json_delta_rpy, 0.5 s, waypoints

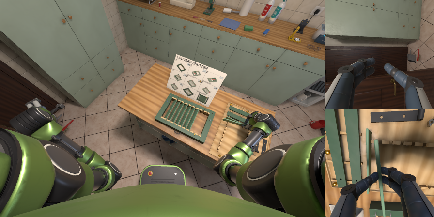R 446 -578 101, 5 -2 -100, -94 35 -5, 0, tips 0 -9 143, 12 8 146, -12 8 146. L 391 588 423, 64 72 -26, -20 -16 -96, 20, tips 0 19 146, 12 -18 147, -12 -18 147. Base. Camera 100 0 931, 49 1 -87, 2 -100 0

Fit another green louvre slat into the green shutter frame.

{"right": {"position": {"x": 36.6, "y": 155.1, "z": 3.0}, "rotation": {"roll": -5.7, "pitch": -16.0, "yaw": 47.9}, "thumb": {"thumb_x": 0.0, "thumb_y": 27.0, "thumb_z": -17.0}, "index": {"index_x": 0.0, "index_y": -22.5, "index_z": -12.2}, "middle": {"middle_x": 0.0, "middle_y": -24.5, "middle_z": -12.8}}, "left": {"position": {"x": -0.3, "y": 1.4, "z": -0.6}, "rotation": {"roll": -0.1, "pitch": 0.0, "yaw": 0.0}, "thumb": {"thumb_x": 0.0, "thumb_y": -0.1, "thumb_z": 0.0}, "index": {"index_x": 0.0, "index_y": 0.1, "index_z": 0.1}, "middle": {"middle_x": 0.0, "middle_y": 0.1, "middle_z": 0.1}}}
